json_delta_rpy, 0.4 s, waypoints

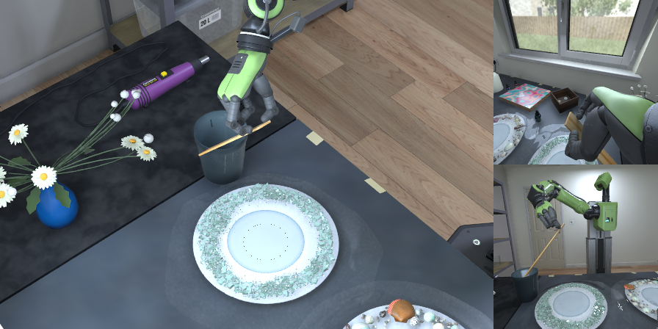R 575 -433 316, 12 48 -87, 99 -14 6, 14, tips 17 26 107, 17 66 108, 6 45 63, -10 43 56. Camera 1345 203 1374, -50 -43 -76, -64 77 -1

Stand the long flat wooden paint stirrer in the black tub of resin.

{"arm": {"position": {"x": -12.0, "y": -58.2, "z": 31.6}, "rotation": {"roll": 10.5, "pitch": 7.3, "yaw": -9.2}, "grip": 0.00, "thumb": {"thumb_x": -0.7, "thumb_y": 5.7, "thumb_z": -3.5}, "index": {"index_x": 1.3, "index_y": -8.4, "index_z": -4.0}, "middle": {"middle_x": 0.0, "middle_y": 0.0, "middle_z": -0.1}, "ring": {"ring_x": 0.0, "ring_y": -0.6, "ring_z": 0.1}}}
